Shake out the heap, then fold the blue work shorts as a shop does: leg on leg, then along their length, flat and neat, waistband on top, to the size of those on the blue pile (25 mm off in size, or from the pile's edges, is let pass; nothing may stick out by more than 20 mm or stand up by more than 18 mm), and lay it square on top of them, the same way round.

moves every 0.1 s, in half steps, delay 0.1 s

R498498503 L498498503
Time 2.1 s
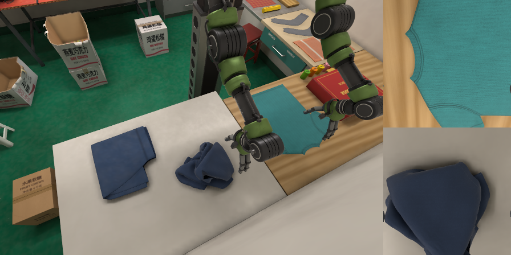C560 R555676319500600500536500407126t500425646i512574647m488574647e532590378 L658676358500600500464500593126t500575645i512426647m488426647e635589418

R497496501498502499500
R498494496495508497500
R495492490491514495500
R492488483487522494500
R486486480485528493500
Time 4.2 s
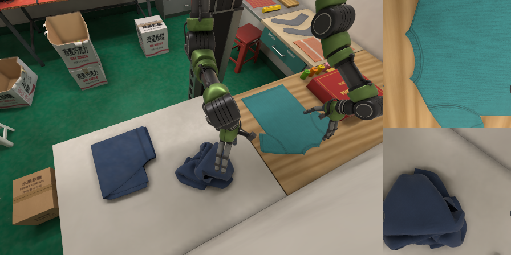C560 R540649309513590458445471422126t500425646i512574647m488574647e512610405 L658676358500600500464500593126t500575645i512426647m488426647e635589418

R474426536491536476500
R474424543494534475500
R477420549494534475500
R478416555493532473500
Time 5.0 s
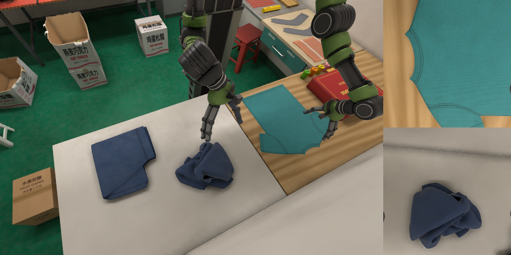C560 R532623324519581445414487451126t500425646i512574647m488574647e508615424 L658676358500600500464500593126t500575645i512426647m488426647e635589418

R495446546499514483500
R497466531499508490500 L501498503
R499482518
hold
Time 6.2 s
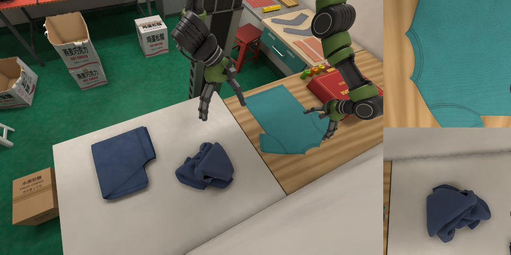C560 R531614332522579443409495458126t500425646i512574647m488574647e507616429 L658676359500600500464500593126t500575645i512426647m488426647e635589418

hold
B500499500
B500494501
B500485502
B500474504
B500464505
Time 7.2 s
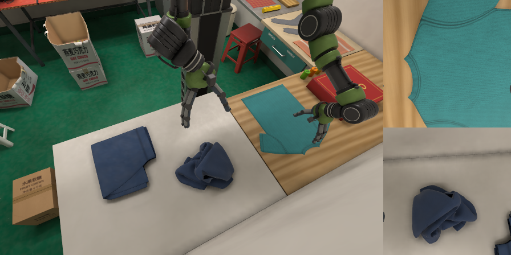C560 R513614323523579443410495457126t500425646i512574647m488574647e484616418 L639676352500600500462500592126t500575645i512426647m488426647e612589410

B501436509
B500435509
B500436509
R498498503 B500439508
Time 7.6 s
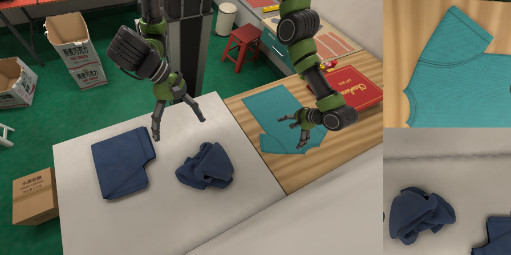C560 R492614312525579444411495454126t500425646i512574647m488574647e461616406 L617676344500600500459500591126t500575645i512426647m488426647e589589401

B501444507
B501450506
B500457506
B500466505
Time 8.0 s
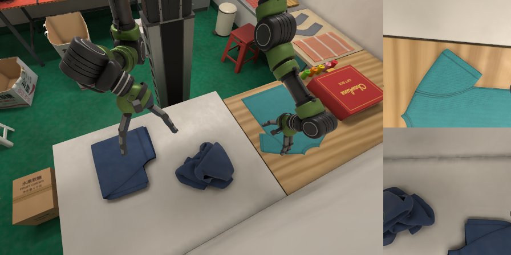C560 R473614302526579445412496452126t500425646i512574647m488574647e442616396 L598676337500600500458500591126t500575645i512426647m488426647e570589394

B500476503
B500487502
hold
hold
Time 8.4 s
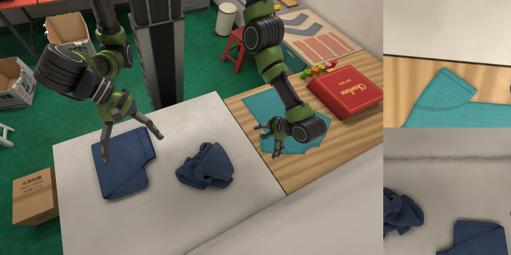C560 R467614298527579445413496452126t500425646i512574647m488574647e436616393 L591676334500600500457500590126t500575645i512426647m488426647e565589392

hold
hold
hold
hold
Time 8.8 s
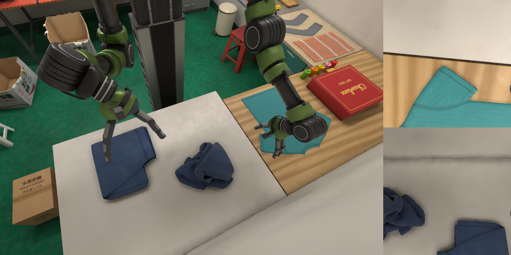C560 R469614299526579445413495452126t500425646i512574647m488574647e437616393 L593676335500600500457500590126t500575645i512426647m488426647e565589392

hold
hold
hold
hold
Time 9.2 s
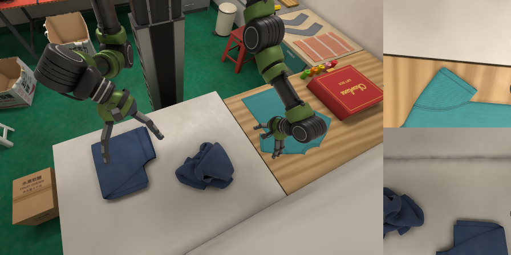C560 R467614298527579445413496452126t500425646i512574647m488574647e436616393 L592676334500600500457500590126t500575645i512426647m488426647e565589392

R501504517t500502501i500499501m500499501
R500512531501498503500t500507503i500495502m500495502
R498522553502496504500t500504501i500498501m500498501
R498530569504496505500t500510503i500492502m500492502
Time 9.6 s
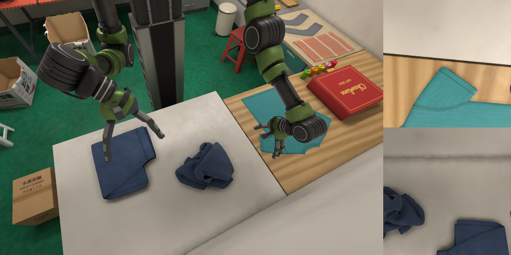C560 R468615301526579445413495451126t500429647i512572648m488572648e436616397 L592676335500600500457500590126t500575645i512426647m488426647e565589392

R499538586506494506500t500499498i500500499m500500499
R500542596505494508500t500504498i500495499m500495499
R501544602505494508500t500501499i500502499m500502499
R501546602505494508500t500510503i500493502m500493502
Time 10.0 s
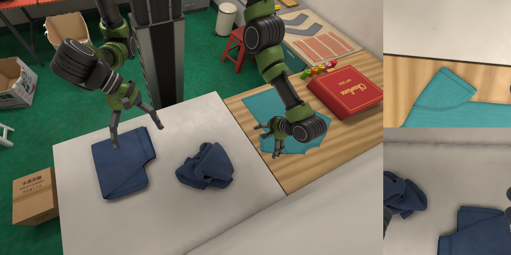C560 R468621315525582448415493448117t500433647i512567648m488567648e436616413 L592676335500600500457500590126t500575645i512426647m488426647e565589392

R502542597506494506500t500502499i500497499m500497499
R501540587506494506500t500505499i500491499m500491499
R499532572504496505500t500503497i500494498m500494498
R500524554502496504500t500504500i500498500m500498500
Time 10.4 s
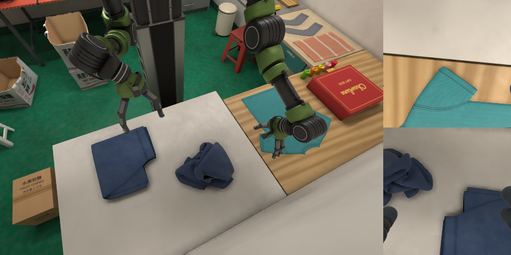C560 R468629331523584451417491445104t500439647i512560648m488560648e435613430 L592676335500600500457500590126t500575645i512426647m488426647e565589392

R499514532t500517501i500488501m500488501
R500506516t500503500i500498500m500498500
Rt500511500i500491500m500491500
Rt500492499i500504499m500504499
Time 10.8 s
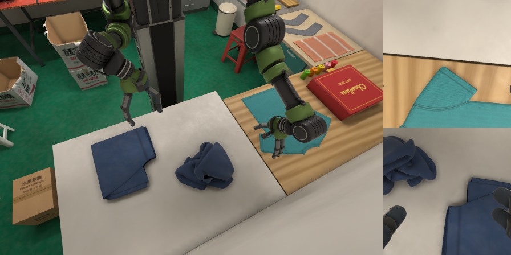C560 R468631336523585452418491444088t500449647i512553648m488553648e434612434 L592676335500600500457500590126t500575645i512426647m488426647e565589392

Rt500493499i500504499m500504499
hold
Rt500497499i500502499m500502499
R502506504498496503500
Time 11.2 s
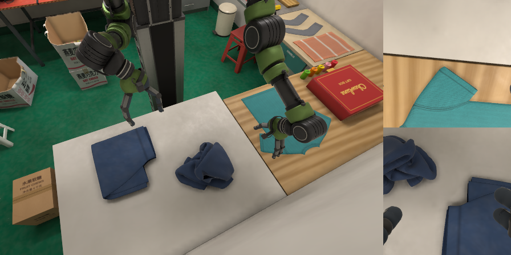C560 R468631336523585452418491444097t500443646i512556647m488556647e434612434 L592676335500600500457500590126t500575645i512426647m488426647e565589392

R509514505495494504500t500502500i500497500m500497500
R514526508492488509500t500505501i500496501m500496501
R520536510488484512500t500502500i500497500m500497500
R525546513486478515500t500504500i500495500m500495500
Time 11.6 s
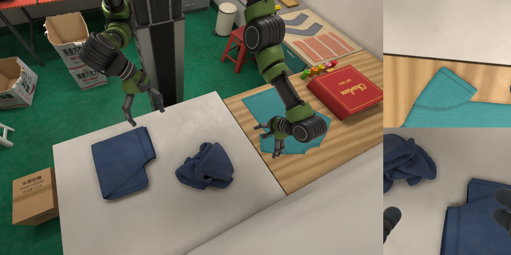C560 R469634336522584450420486441092t500445646i512554647m488554647e432611436 L592676335500600500457500590126t500575645i512426647m488426647e565589392

R529552513483476516500
R531556514482474517500t500504500i500495500m500495500
R531558514481474516500t500504500i500495500m500495500
R531558514480474518500t500504500i500495500m500495500
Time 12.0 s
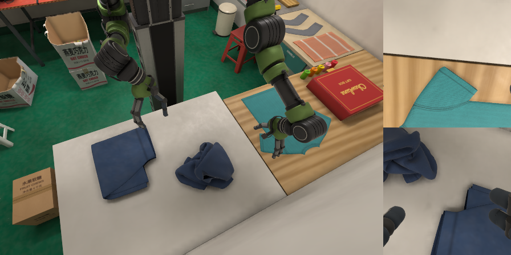C560 R474643338522581446431473433084t500448646i512549647m488549647e426610438 L592676335500600500457500590126t500575645i512426647m488426647e565589392

R531556514480474518500t500507500i500495500m500495500
R531556514481474519500t500504500i500495500m500495500
R531556514482474517500t500507500i500495500m500495500
R532556513482474517500i500495500m500495500
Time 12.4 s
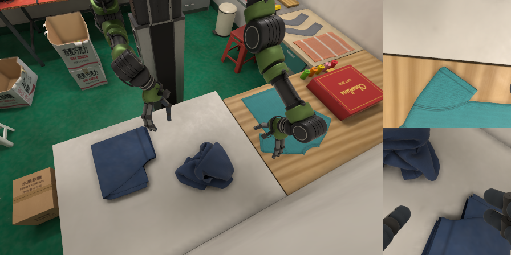C560 R480653340522577440445459427072t500454646i512544647m488544647e419609438 L592676335500600500457500590126t500575645i512426647m488426647e565589392

R532556513482474517500t500507500i500495500m500495500
R531556514482474517500i500495500m500495500
R531556514482474517500t500507500i500492500m500492500
R531556514482474517500i500495500m500495500
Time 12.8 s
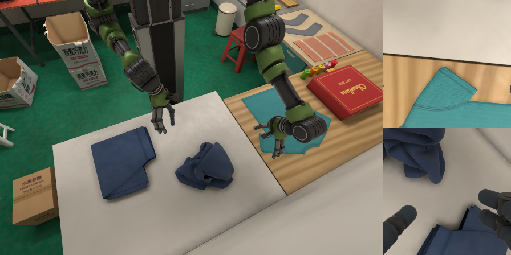C560 R485662342523573435461446425060t500461646i512538647m488538647e414609434 L592676335500600500457500590126t500575645i512426647m488426647e565589392

R532558513482474517500t500505500i500495500m500495500
R530560512481474519500t500505500i500495500m500495500
R531562507481476519500t500506500i500495500m500495500
R531568500484478518500t500506500i500495500m500495500
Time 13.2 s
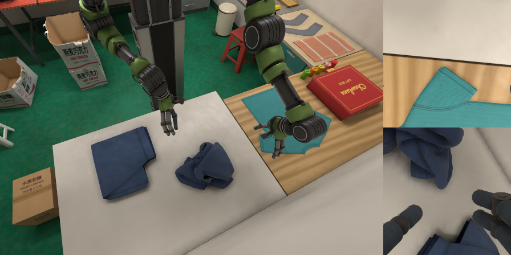C560 R490672343526568432479435427048t500467646i512532647m488532647e411610428 L592676335500600500457500590126t500575645i512426647m488426647e565589392

R529574494488482520500t500506500i500495500m500495500
R529578492488484520500i500495500m500495500
R530578490486484522500t500506498i500495499m500495499
R531578488486484522500t500503500i500497500m500497500
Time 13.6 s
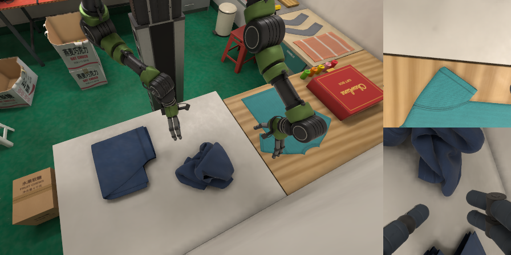C560 R496685342526565429495427432035t500474646i512526647m488526647e415613420 L592676335500600500457500590126t500575645i512426647m488426647e565589392

R531578488488484523500t500505499i500497499m500497499
R528574489490484520500t500510497i500493498m500493498
R526568492491486518500t500501500i500499500m500499500
R520554494491488515500t500503499i500497500m500497500
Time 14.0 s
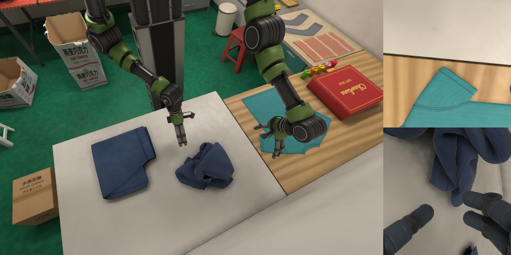C560 R501698340524563426510423438023t500481644i512521645m488521645e423615413 L592676335500600500457500590126t500575645i512426647m488426647e565589392

R516542496493492512500t500496502i500501501m500501501
R508524498t500501500i500499500m500499500
Rt500497501i500500501m500500501
hold
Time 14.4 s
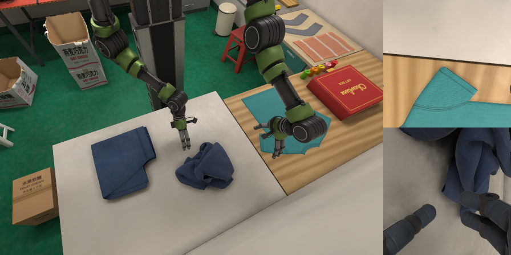C560 R503705339524561425518421441024t500480645i512521646m488521646e427616409 L592676335500600500457500590126t500575645i512426647m488426647e565589392

R499500502
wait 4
R500500500
hold
hold
hold
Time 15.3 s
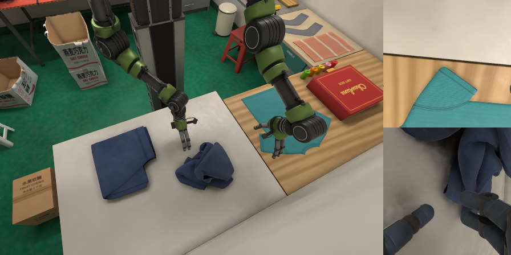C560 R503705339524562425518421441026t500478645i512521647m488521647e428616409 L592676335500600500457500590126t500575645i512426647m488426647e565589392

R498500499
R500504496502500501500i500499500m500499500
R501506491503500502500
R503508488505500503500
R505510484506500501500t500501500
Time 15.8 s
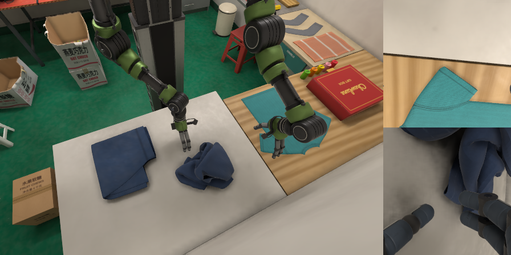C560 R504706337523563426519422440025t500478645i512520647m488520647e429616408 L592676335500600500457500590126t500575645i512426647m488426647e565589392

R505514484506500501500t500499500i500499500m500499500
R506514483506500501500t500503499i500497499m500497499
R506514483508500502500t500502500i500499500m500499500
R504512482t500503499i500497499m500497499
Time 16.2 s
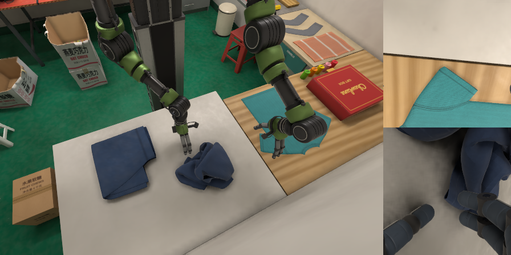C560 R505709334523566428520425437022t500479645i512519646m488519646e433617406 L592676335500600500457500590126t500575645i512426647m488426647e565589392

R505510480506500501500t500501501i500500501m500500501
R505508480t500501500i500498500m500498500
R506504478t500500501i500500501m500500501
R506500478
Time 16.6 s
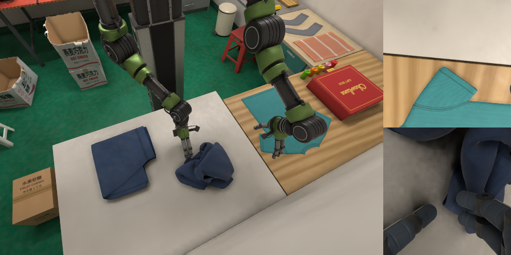C560 R506710331522568430520427435019t500481645i512517647m488517647e437617404 L592676335500600500457500590126t500575645i512426647m488426647e565589392

R506500478i500500499m500500499
R506500478t500500501i500500499m500500499
R505500480
R503500483
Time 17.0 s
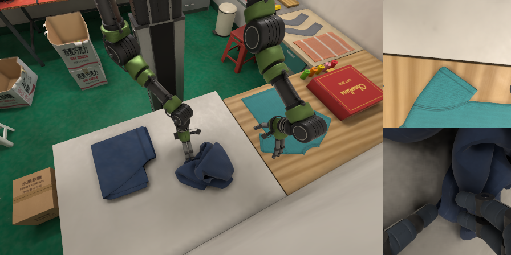C560 R507710327522568430520427435018t500482646i512517646m488517646e440616401 L592676335500600500457500590126t500575645i512426647m488426647e565589392

R503500488t500499500
Rt500498500
hold
hold
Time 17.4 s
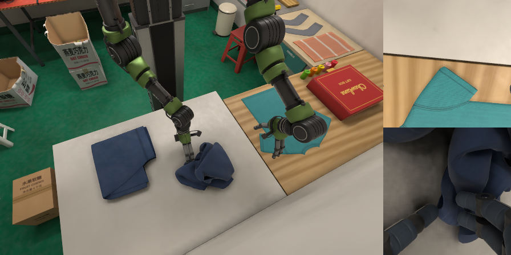C560 R508710325522568430520427435018t500482645i512517646m488518646e441616400 L592676335500600500457500590126t500575645i512426647m488426647e565589392

Rt500503501i500497501m500497501
Rt500504500m500496500
Rt500505500i500496500m500496500
Rt500506500i500495500m500495500
Rt500505500i500495500m500495500
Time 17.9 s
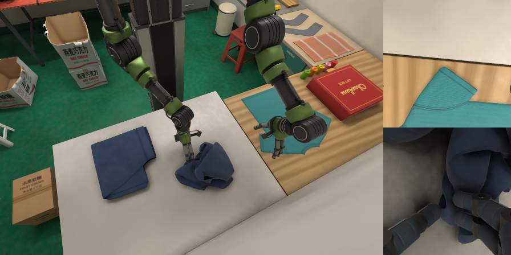C560 R508711325522568430520427435009t500487645i512513647m488514646e441616400 L592676335500600500457500590126t500575645i512426647m488426647e565589392

Rt500505500i500495500m500495500
Rt500505500i500495500m500495500
Rt500505500i500495500m500495500
Rt500505500i500495500m500495500
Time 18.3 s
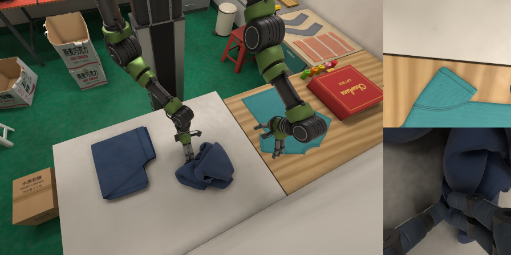C560 R508711325522568430520427435000t500493646i512508647m488508647e441616400 L592676335500600500457500590126t500575645i512426647m488426647e565589392

Rt500506500i500495500m500495500
Ri500494499m500494499
Rt500503499i500493499m500493499
Rt500514493i500489495m500489495
Rt500526485i500480490m500480490
Rt500534476i500474484m500474484
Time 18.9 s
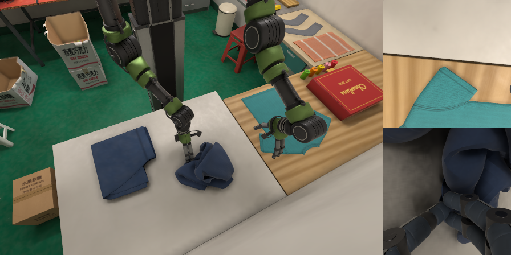C560 R508711325522568430520427435000t500496646i512504648m488503647e441616400 L592676335500600500457500590126t500575645i512426647m488426647e565589392

Rt500531478m500477486
Rt500526481
Rt500521484i500482489m500482489
Rt500518487m500485491
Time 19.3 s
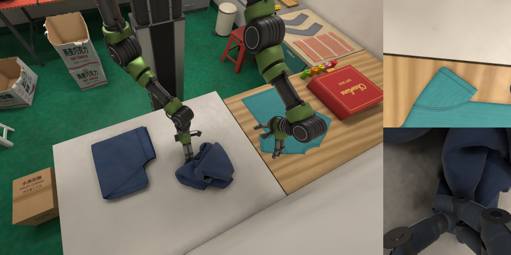C560 R508711325522568430520427435000t500508640i512495642m488495642e441616400 L592676335500600500457500590126t500575645i512426647m488426647e565589392

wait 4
R497496505
R497494510
R493490515
R492488521
R490484524
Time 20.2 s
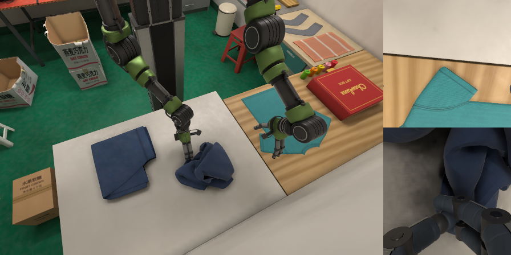C560 R507709327522568430520427435000t500508640i512495642m488495642e439617402 L592676335500600500457500590126t500575645i512426647m488426647e565589392

R488482528
R489482526
R491484527t500487505i500509504m500509504
R492488521i500509505
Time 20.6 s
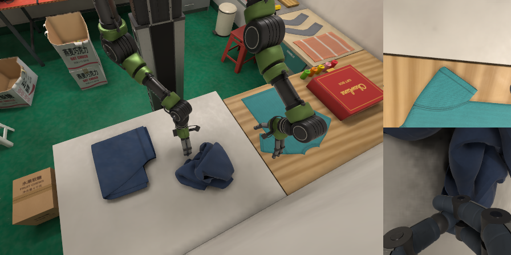C560 R505707331522568430520427435000t500506640i512496643m488496643e435617405 L592676335500600500457500590126t500575645i512426647m488426647e565589392

R495490516i500509504m500508504
Rt500492503i500507504m500507504
R499496506t500492503i500508504
Rt500491503i500509504m500509504
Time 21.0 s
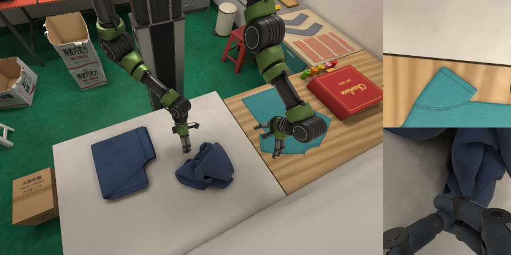C560 R505706333522568430520427435000t500503641i512495643m488496643e433616407 L592676335500600500457500590126t500575645i512426647m488426647e565589392

Rt500491503
Rt500491503
hold
Rt500492503
Rm500510505
R498500499502500501500
R499500497506500501500t500491502i500511505
R501500491511500505500m500511505
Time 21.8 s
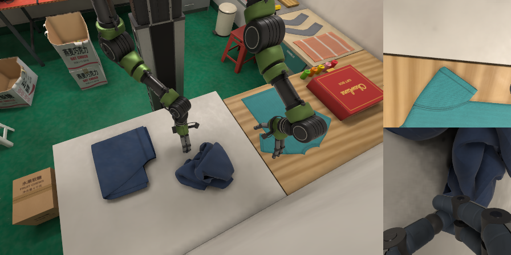C560 R505706333522569431521427435000t500502640i512495642m488495642e433617406 L592676335500600500457500590126t500575645i512426647m488426647e565589392

R503500488516500505500
R502500485522500506500
R501502482525500508500m500512506
R503502480528500508500t500492502
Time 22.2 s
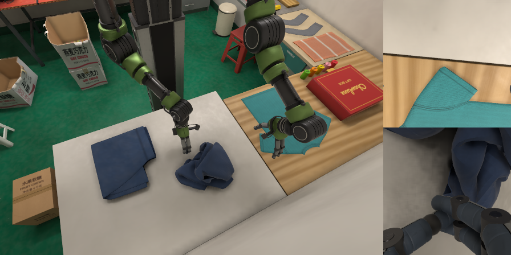C560 R505706331520576438523435428000t500501639i512494642m488494642e438617403 L592676335500600500457500590126t500575645i512426647m488426647e565589392

R504502479530500509500t500491502
R504502479528500508500
R503502476524500507500
R506504475516500505500t500491502
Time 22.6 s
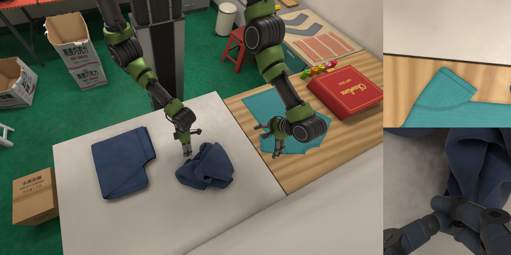C560 R506707328516586451526448418000t500500639i512493641m488493641e445616396 L592676335500600500457500590126t500575645i512426647m488426647e565589392

R507504474
R508504472
R508504472i500514507
R506508475
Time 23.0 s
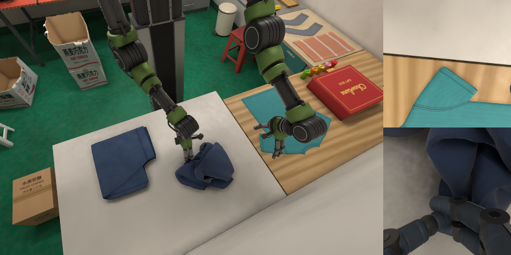C560 R507708323514588455527453416000t500499638i512492641m488492641e450615390 L592676335500600500457500590126t500575645i512426647m488426647e565589392

R503514483t500506498i500504503m500505503
R502520489t500516491i500496498m500496498
R500524496t500522487i500491494m500491494
R501522498t500520488
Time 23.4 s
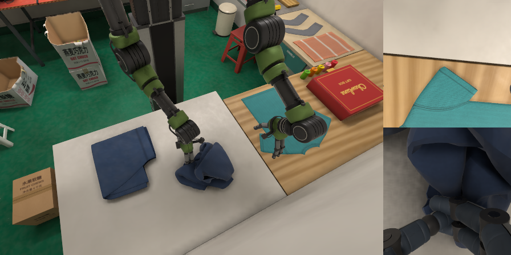C560 R508711320514588455527453416000t500503638i512492641m488493641e452614387 L592676335500600500457500590126t500575645i512426647m488426647e565589392

R500518500t500519489i500490494m500490494
R500512500
Rt500518489i500489494m500489494
Rt500518488
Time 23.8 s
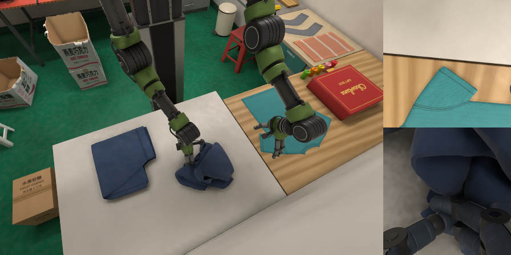C560 R508713320514588455527453416000t500506639i512493641m488493641e454613386 L592676335500600500457500590126t500575645i512426647m488426647e565589392

Rm500488493
Rt500518488
hold
Rt500519488i500488494
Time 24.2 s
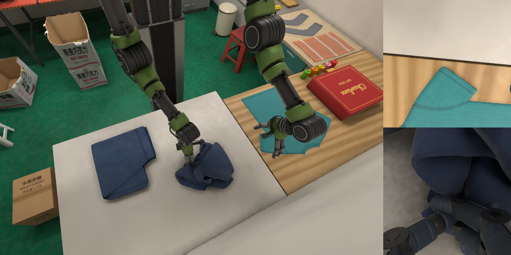C560 R508713320514588455527453416000t500506639i512493641m488494641e454613385 L592676335500600500457500590126t500575645i512426647m488426647e565589392

R497508505
R494506510
R491506515i500487493m500487492
R488506520m500486492
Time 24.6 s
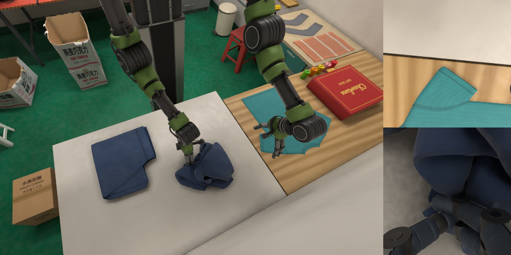C560 R508713321515588455526453416000t500507640i512495642m488495642e453613386 L592676335500600500457500590126t500575645i512426647m488426647e565589392

R483506527
R480506532
R478506536
R478506536
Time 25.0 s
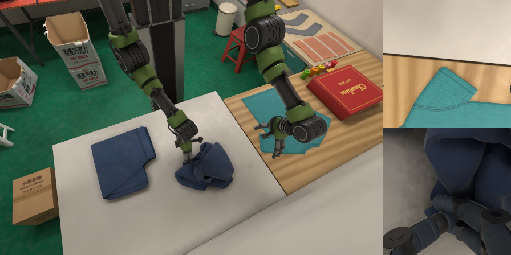C560 R506713324515588455526453416000t500507640i512495642m488495643e449615390 L592676335500600500457500590126t500575645i512426647m488426647e565589392

R478506536m500485491
R477506533t500518487i500485491
R477506533
R477506533
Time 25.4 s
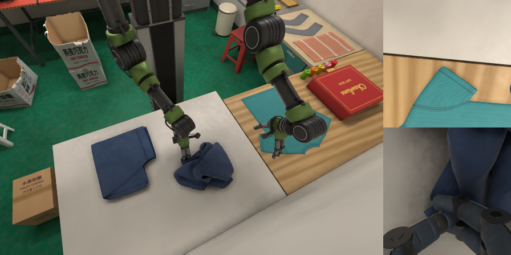C560 R503713329515588455526453416000t500508640i512495642m488495643e446616395 L592676335500600500457500590126t500575645i512426647m488426647e565589392

R479506531
R480506530
R484506526
R488506520
